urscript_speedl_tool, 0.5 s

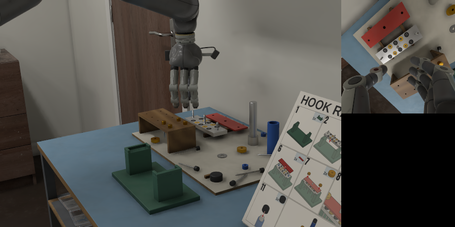R 33 420 1465, 0 100 0, -19 0 -98, 56, tips 0 -41 176, 30 39 178, 0 39 178, -30 39 178. Base. Camera 540, -2 31 95, 100 5 0

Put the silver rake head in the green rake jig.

speedl(in_tool([0.070, -0.002, 0.056, 0.00, 0.00, 1.04]), a=5)
rq_move(160)
set_thumb([0.000, 0.000, 0.000])
set_index([0.000, 0.000, 0.000])
set_middle([0.000, 0.000, 0.000])
set_ring([0.000, 0.000, 0.000])
set_base([0.000, 0.000, 0.000])
